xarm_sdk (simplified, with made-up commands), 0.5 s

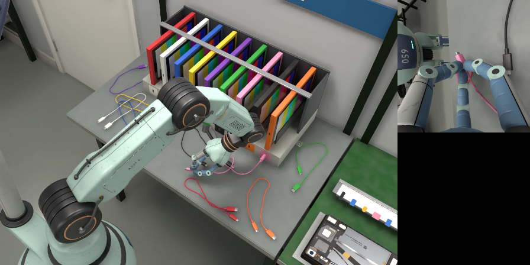R 396 -53 48, -53 47 -71, 53 -47 -70, 3, tips 0 -10 146, 9 3 146, -8 3 147. Base. Camera -185 -526 1205, 48 38 -79, 61 -79 -1
arm.set_servo_cartesian([395.6, -53.1, 48.3, -135.2, 0.1, 48.5])
arm.set_gripper_position(18)
arm.move_thumb(0.0, -10.0, 145.9)
arm.move_index(9.0, 3.0, 146.2)
arm.move_middle(-8.4, 3.0, 146.7)
base.move(0.0, 0.0, 0.0)

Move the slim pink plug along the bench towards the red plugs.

arm.set_servo_cartesian([399.5, -52.6, 59.0, -135.3, -0.4, 45.2])
arm.set_gripper_position(0)
arm.move_thumb(0.0, -6.1, 144.0)
arm.move_index(0.7, 0.8, 142.6)
arm.move_middle(-0.5, -0.1, 142.8)
